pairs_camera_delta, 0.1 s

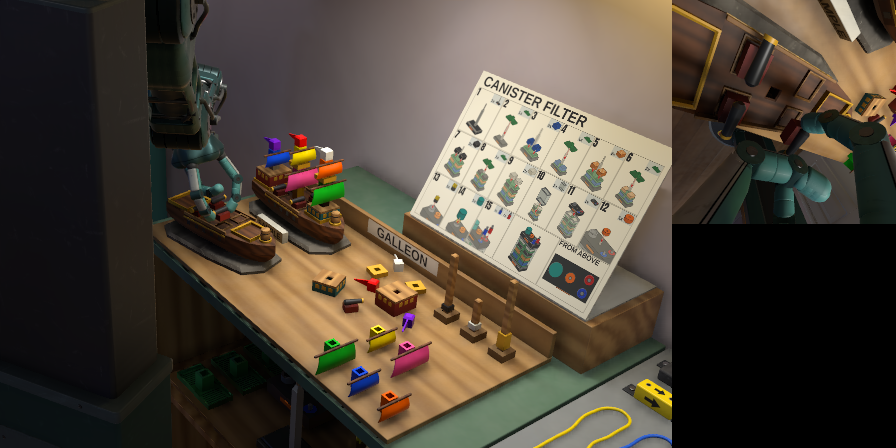R -225 -26 1708, 27 94 19, 71 -6 -71, 39, tips 0 29 106, 24 14 151, -24 14 151. Base. Camera 1705, 6 -88 -48

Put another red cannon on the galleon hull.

position x=+1 y=+1 z=+0 rotation rx=+0.1 ry=-0.2 rz=+0.5 grip=-15 thumb thumb_x=+0 thumb_y=+0 thumb_z=+0 index index_x=-5 index_y=-2 index_z=-2 middle middle_x=+5 middle_y=-2 middle_z=-2 | base forward=+0 left=+0 turn_left=+0.0
